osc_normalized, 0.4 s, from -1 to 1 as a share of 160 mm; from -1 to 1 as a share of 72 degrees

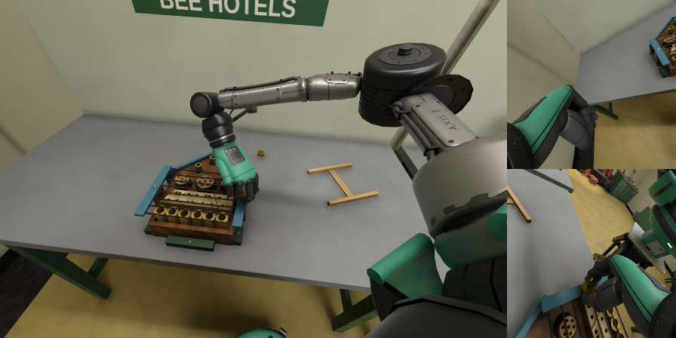R 407 -185 113, 0 1 -100, -98 -19 -1, 20, tips 15 26 125, 24 62 125, 6 60 126, -10 40 64, -21 40 58. L 409 337 272, 0 0 -100, -99 16 0, 0, tips 22 -44 80, 17 -48 125, 6 -43 74, -10 -41 66, -22 -39 60. Base. Head -28 39. Camera 117 -40 510, 62 -37 -69, -47 -88 5

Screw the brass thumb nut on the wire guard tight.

[0.001, -0.001, 0.001, -0.002, 0.000, -0.574, 0.91, 0.001, 0.012, -0.002, -0.003, -0.014, -0.001, 0.002, -0.006, -0.007, 0.001, -0.001, -0.024, -0.002, 0.000, -0.019, 0.000, 0.000, 0.000, 0.000, 0.000, 0.000, 1.00, 0.000, 0.000, 0.000, 0.000, 0.000, 0.000, 0.000, 0.000, 0.000, 0.000, 0.000, 0.000, 0.000, 0.000, 0.000, 0.000, 0.000, 0.000, 0.000, 0.000]
